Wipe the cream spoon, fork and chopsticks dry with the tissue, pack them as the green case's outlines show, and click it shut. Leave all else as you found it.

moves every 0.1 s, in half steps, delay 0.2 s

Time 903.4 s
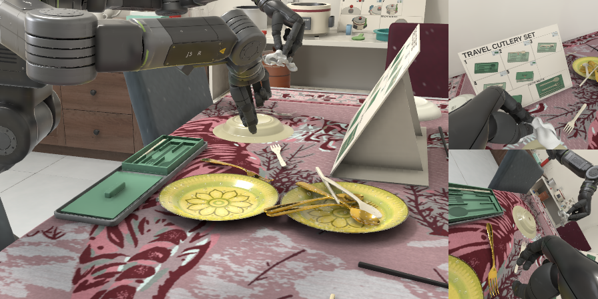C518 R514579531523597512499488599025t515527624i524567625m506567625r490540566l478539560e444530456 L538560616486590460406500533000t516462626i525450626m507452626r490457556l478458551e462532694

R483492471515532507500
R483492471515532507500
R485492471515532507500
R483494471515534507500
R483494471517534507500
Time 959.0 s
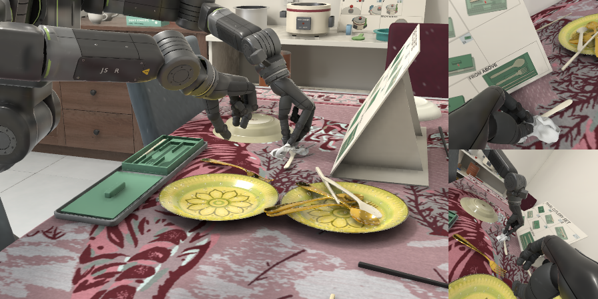C518 R506576515522594527559466573025t515527624i524567625m506567625r490540566l478539560e417527445 L539603574484597481405490528000t517461626i524450626m505454625r490457556l478458551e482538656

L501508516
L504504525
L503500527
L501498518
L497498504
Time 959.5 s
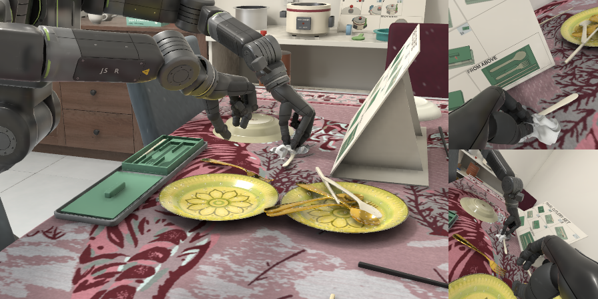C518 R506576515522594527559466573025t515527624i524567625m506567625r490540566l478539560e417527445 L540606578484597481405490528000t517461626i524450626m506454625r490457556l478458551e481539659

L496496487
L494496479
L495496485
L498498500
L501498514
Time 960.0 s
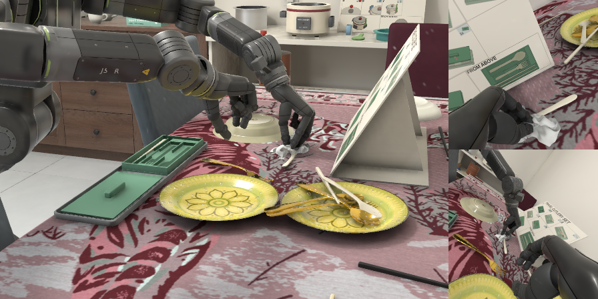C518 R506576515522594527559466573025t515527624i524567625m506567625r490540566l478539560e417527445 L539605575484597481405490528000t517461626i524450626m506454625r490457556l478458551e481539657

L504500525
hold
L499498506
L496498489
L494496479
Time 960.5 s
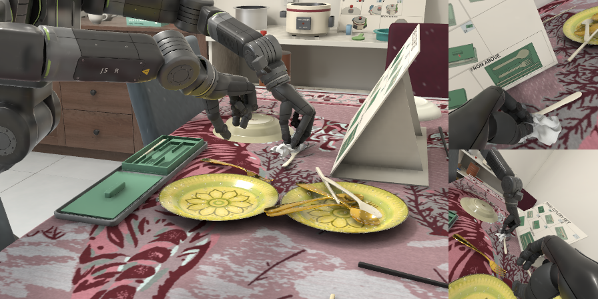C518 R506576515522594527559466573025t515527624i524567625m506567625r490540566l478539560e417527445 L540606578484597481405490528000t517461626i524450626m506454625r490457556l478458551e481539659

L494490477
L495484483
L499480486
L501484484
L500498486e505494483
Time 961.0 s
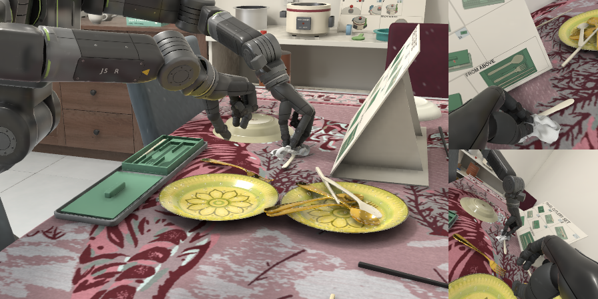C518 R506576515522594527559466573025t515527624i524567625m506567625r490540566l478539560e417527445 L539603573484597481405490528000t517461626i524450626m506454625r490457556l478458551e482539656

L502510490
L502514498
L502514502
hold
L499500504
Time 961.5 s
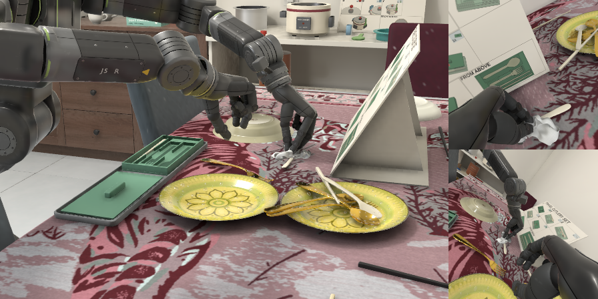C518 R506576515522594527559466573025t515527624i524567625m506567625r490540566l478539560e417527445 L540605571484597481405490528000t517461626i524450626m506454625r490457556l478458551e482539653

hold
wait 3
L499498504
L504496513
L510494522
L513496529
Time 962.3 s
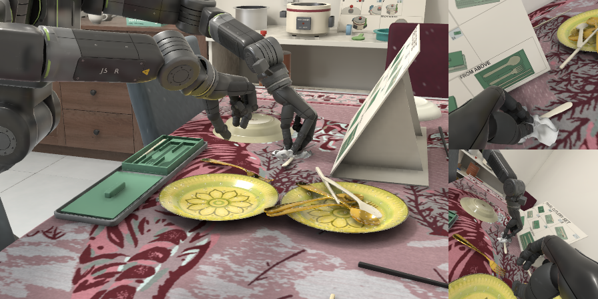C518 R506576515522594527559466573025t515527624i524567625m506567625r490540566l478539560e417527445 L540606572484597481405490528000t517461626i524450626m506454625r490457556l478458551e482539654

L509498530
L505500527
L504502521
L499500504
L492500486t499486495i498507497m500504498
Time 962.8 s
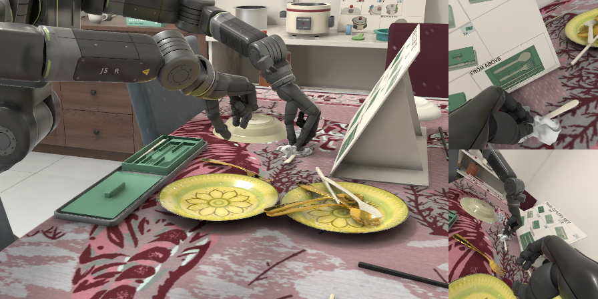C518 R506576515522594527559466573025t515527624i524567625m506567625r490540566l478539560e417527445 L543605578484597481405490528000t517461626i524450626m506454625r490457556l478458551e481539657

L488498474t499484495i497508497m500505498
L487498471t499487496i498507497m500504498
L487498473t499488496
L485500479m499504498
L494498497e503494494
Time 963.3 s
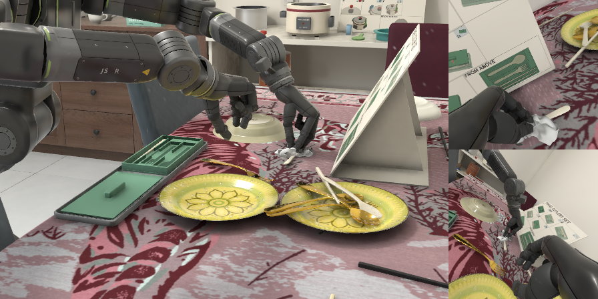C518 R506576515522594527559466573025t515527624i524567625m506567625r490540566l478539560e417527445 L541606572484597481405490528000t517461626i525450626m506453625r490457556l478458551e482540654

L504496513i497507498
L512494526
L511496528
L511498530
L507500528
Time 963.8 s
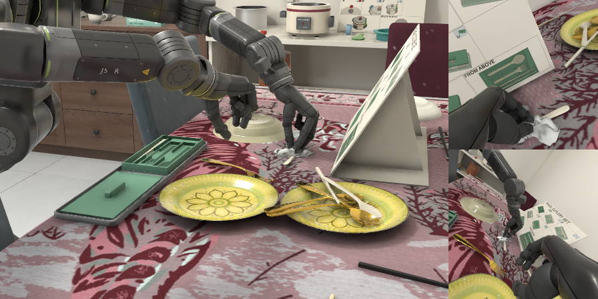C518 R506576515522594527559466573025t515527624i524567625m506567625r490540566l478539560e417527445 L542605575484597481405490528000t517461625i525450626m506454625r490457556l478458551e482539655

L502498513
L495498495
L491498480t499487496
L488498474t499488496
L487498473
